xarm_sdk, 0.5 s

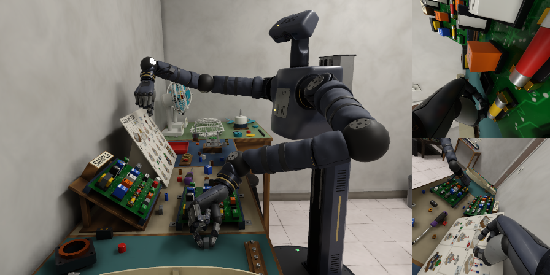R 646 -101 263, 0 0 -100, 18 98 0, 8, tips 15 31 124, 15 63 126, 7 44 74, -10 40 66, -21 39 59. L 512 469 13, 6 70 -71, -100 9 1, 2, tips 15 -34 124, 16 -58 125, 7 -44 71, -10 -40 63, -21 -39 57. Base. Camera 594 1065 401, -15 -97 -21, -99 16 -3
right.set_servo_cartesian([645.9, -101.5, 262.6, -180.0, -0.2, 169.9])
right.set_gripper_position(68)
right.move_thumb(15.4, 30.6, 124.0)
right.move_index(15.2, 62.8, 125.6)
right.move_middle(6.6, 43.9, 73.8)
right.move_ring(-9.7, 40.2, 65.8)
right.move_little(-21.2, 39.3, 59.4)
left.set_servo_cartesian([512.0, 468.5, 13.3, 179.5, 45.0, -95.5])
left.set_gripper_position(19)
left.move_thumb(15.0, -33.8, 123.9)
left.move_index(16.1, -58.0, 125.2)
left.move_middle(6.6, -43.9, 71.2)
left.move_ring(-9.8, -40.2, 63.3)
left.move_little(-21.0, -39.2, 56.9)
base.move(0.0, 0.0, 0.0)

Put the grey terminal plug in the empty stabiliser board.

right.set_servo_cartesian([645.8, -101.6, 262.7, -180.0, -0.2, 169.9])
right.move_thumb(15.2, 30.6, 123.9)
right.move_index(15.1, 62.6, 125.5)
right.move_middle(6.5, 43.7, 74.4)
right.move_ring(-9.8, 40.2, 66.3)
right.move_little(-21.1, 39.3, 59.8)
left.set_servo_cartesian([512.0, 469.0, 14.0, 179.8, 42.7, -95.3])
left.set_gripper_position(0)
left.move_thumb(15.7, -38.6, 122.6)
left.move_index(16.9, -52.4, 124.3)
left.move_middle(6.6, -43.9, 67.7)
left.move_ring(-9.8, -41.1, 59.5)
left.move_little(-21.0, -40.2, 54.9)
base.move(0.1, 0.0, 0.0)
